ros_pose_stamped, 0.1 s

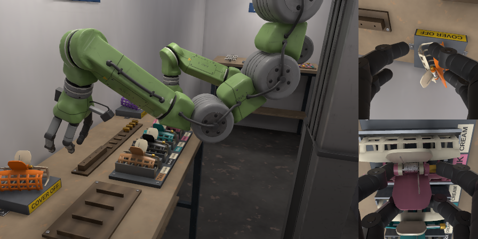R 426 -130 927, 1 0 -100, -100 -1 -1, 40, tips 19 -30 145, 18 26 145, -18 5 140, -18 -6 140. L 547 332 1019, 35 -16 -92, 0 98 -17, 20, tips 19 18 147, 18 -18 147, -18 -40 147, -18 41 147. Base. Camera 127 899 1333, 23 -91 -35, -96 -26 4
right_pose: {position: {x: 0.4258, y: -0.1297, z: 0.9265}, orientation: {x: -0.709, y: 0.705, z: -0.004, w: 0.004}}
right_gripper: {position: 0.0403}
right_thumb: {thumb_x: 0.0186, thumb_y: -0.0303, thumb_z: 0.1454}
right_index: {index_x: 0.0184, index_y: 0.0260, index_z: 0.1451}
right_middle: {middle_x: -0.0184, middle_y: 0.0047, middle_z: 0.1400}
right_ring: {ring_x: -0.0184, ring_y: -0.0057, ring_z: 0.1400}
left_pose: {position: {x: 0.5474, y: 0.3316, z: 1.0194}, orientation: {x: -0.017, y: 0.981, z: -0.086, w: 0.176}}
left_gripper: {position: 0.0204}
left_thumb: {thumb_x: 0.0185, thumb_y: 0.0181, thumb_z: 0.1468}
left_index: {index_x: 0.0184, index_y: -0.0182, index_z: 0.1466}
left_middle: {middle_x: -0.0184, middle_y: -0.0404, middle_z: 0.1470}
left_ring: {ring_x: -0.0184, ring_y: 0.0412, ring_z: 0.1470}
base: {forward: 0.0000, left: 0.0000, turn_left: 0.000}

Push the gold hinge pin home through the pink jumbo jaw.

right_pose: {position: {x: 0.4258, y: -0.1293, z: 0.9248}, orientation: {x: -0.708, y: 0.706, z: 0.000, w: 0.001}}
right_gripper: {position: 0.0259}
right_thumb: {thumb_x: 0.0182, thumb_y: -0.0078, thumb_z: 0.1398}
right_index: {index_x: 0.0184, index_y: 0.0036, index_z: 0.1382}
right_middle: {middle_x: -0.0184, middle_y: -0.0018, middle_z: 0.1368}
right_ring: {ring_x: -0.0184, ring_y: 0.0008, ring_z: 0.1369}
left_gripper: {position: 0.0202}
left_thumb: {thumb_x: 0.0185, thumb_y: 0.0182, thumb_z: 0.1468}
left_index: {index_x: 0.0184, index_y: -0.0185, index_z: 0.1468}
left_middle: {middle_x: -0.0184, middle_y: -0.0407, middle_z: 0.1470}
left_ring: {ring_x: -0.0184, ring_y: 0.0415, ring_z: 0.1470}
